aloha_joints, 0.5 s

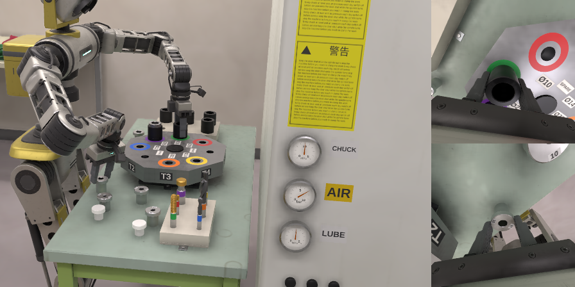R joints 59 56 -98 137 -112 73 -64, 191 -142 51, -25 17 -95, -56 -83 0, 43. L joints 79 47 -95 115 -102 82 -86, 386 170 108, 1 0 -100, 43 -90 0, 51. Torso joints 471. Base. Camera 668 -1637 767, -8 93 -36, 99 10 5
[1.385, 0.824, -1.657, 2.000, -1.786, 1.423, -1.495, 0.47, 1.021, 0.978, -1.708, 2.399, -1.951, 1.272, -1.109, 0.39, 0.471, 0.000, 0.000, 0.000]

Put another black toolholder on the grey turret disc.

[1.389, 0.826, -1.651, 1.999, -1.776, 1.428, -1.499, 0.37, 1.018, 0.977, -1.711, 2.396, -1.957, 1.268, -1.109, 0.30, 0.472, 0.000, 0.000, 0.001]
